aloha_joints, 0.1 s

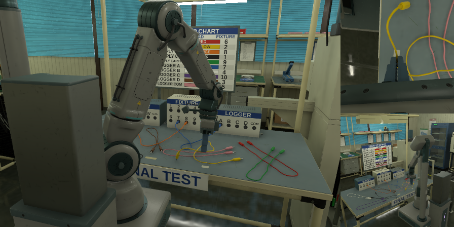R joints 52 16 23 121 -8 51 -124, 377 -202 73, -11 6 -99, 98 17 -10, 2. Torso joints 415. Base. Camera -499 -311 466, 93 26 -28, 27 -96 0
[0.907, 0.281, 0.395, 2.120, -0.144, 0.891, -2.157, 0.02, 0.415, 0.000, 0.000, 0.000]

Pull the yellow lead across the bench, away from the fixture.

[0.946, 0.326, 0.364, 2.157, -0.179, 0.730, -2.197, 0.00, 0.415, 0.000, 0.000, 0.000]
